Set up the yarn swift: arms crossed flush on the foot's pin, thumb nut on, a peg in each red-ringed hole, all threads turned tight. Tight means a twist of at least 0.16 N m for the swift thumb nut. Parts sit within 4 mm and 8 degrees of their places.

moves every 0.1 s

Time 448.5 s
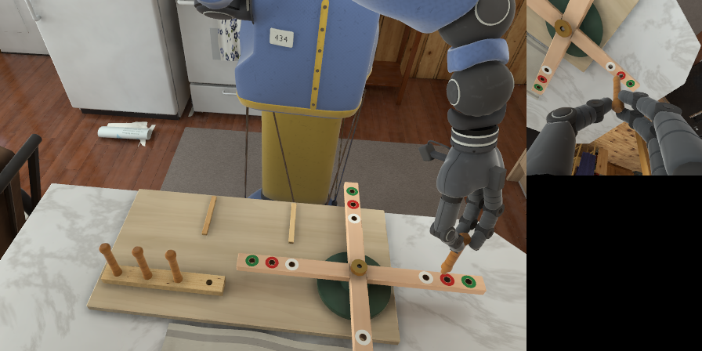C546 R585637347516595473584501554005t500487675i515515677m485514677e473525413

R516509500
R505510501t500521490i500480492
R501510501
R500507501
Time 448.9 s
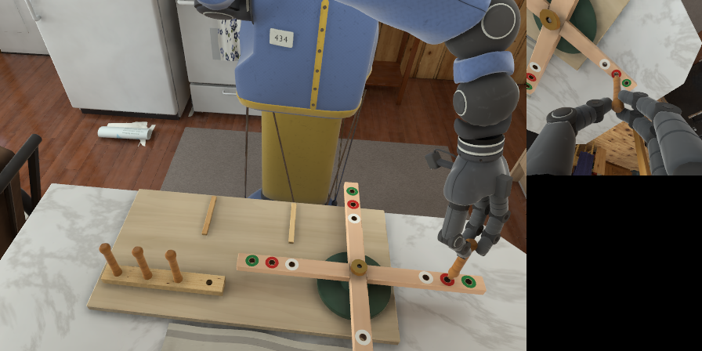C546 R587641347517595473584500554006t500486675i515515677m485514677e476527412

hold
hold
hold
hold
Rt500520491i500481492m500484493
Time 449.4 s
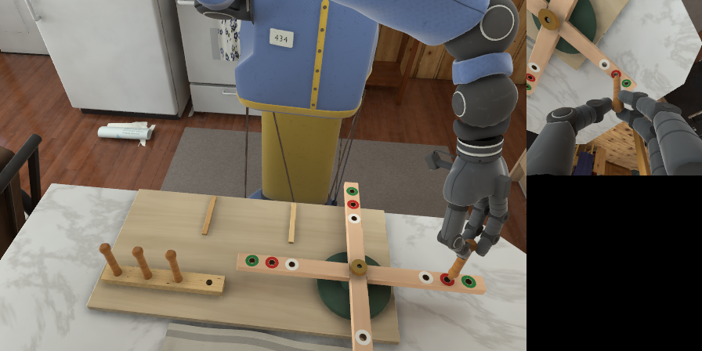C546 R587641347517595473584500554006t500486675i515515677m485514677e476527411

R500501501
R499501501
hold
hold
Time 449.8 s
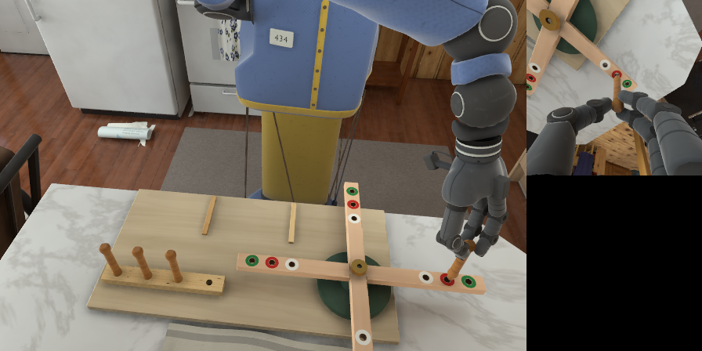C546 R586641347517595473584500554006t500486675i515515677m485514677e476527411

hold
R499501502t500519491i500482492m500485493
R497501502t500518491
R498502502
R500503501
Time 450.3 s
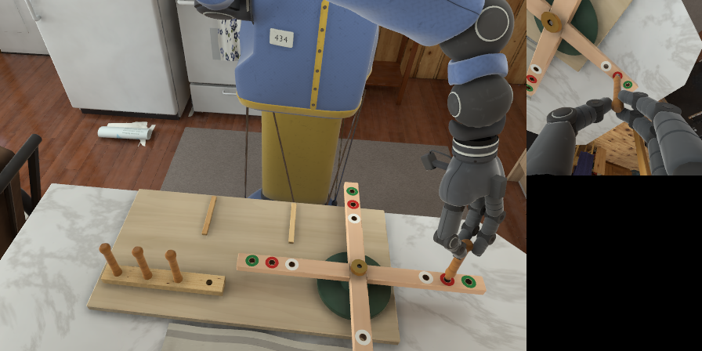C546 R586641347517595473584500554006t500486675i515515677m485514677e475527411

R501505501t500519491
R501505501
R500506501
R500505501
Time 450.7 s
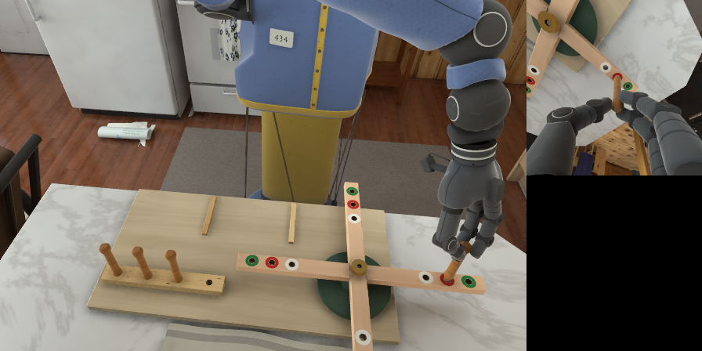C546 R586643347517595473584500554006t500486675i515515677m485514677e475529410

R500504501
R501502501
hold
hold
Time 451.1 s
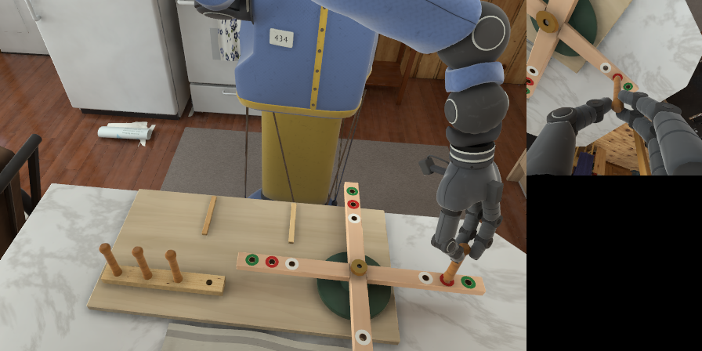C546 R586644347517595473584500554006t500486675i515515677m485514677e475529410

R500504501
R500507501
R501509501
R501510501
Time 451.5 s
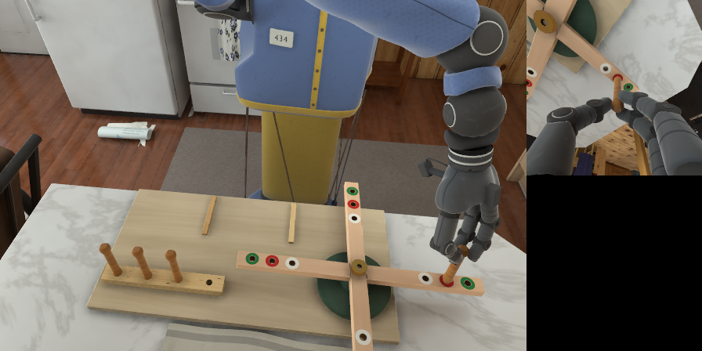C546 R586646347518595473584500554006t500486675i515515677m485514677e475530409

R501509501
R500508501
hold
hold
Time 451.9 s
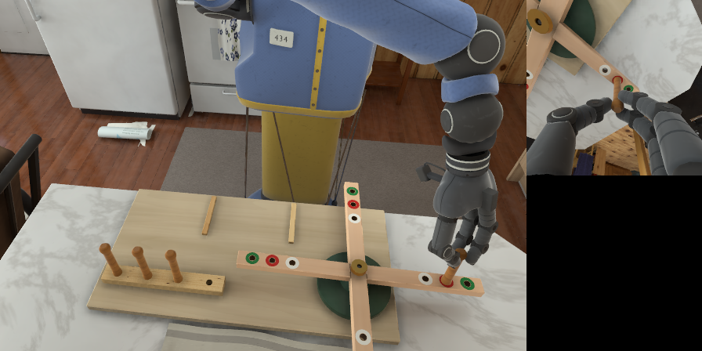C546 R586648347518595473584500554006t500486675i515515677m485513676e475532408

R501500501
R501497501e503494504
R501496501
R500495501
